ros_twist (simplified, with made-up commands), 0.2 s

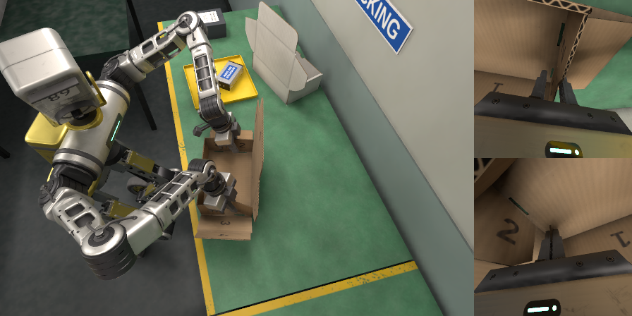R 492 -143 26, 41 -10 -90, 23 97 0, 2. L 471 76 40, 33 1 -94, -3 100 0, 24. Base. Camera 537 -459 881, -6 50 -86, 99 12 1

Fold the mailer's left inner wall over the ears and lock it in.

right_twist: {linear: {x: 0.001, y: 0.000, z: -0.002}, angular: {x: 0.00, y: 0.00, z: 0.00}}
right_gripper: {position: 0.000}
left_twist: {linear: {x: -0.033, y: 0.016, z: 0.218}, angular: {x: -0.14, y: 0.66, z: 0.00}}
left_gripper: {position: 0.030}
cmd_vel: {linear: {x: 0.000, y: 0.000}, angular: {z: 0.00}}
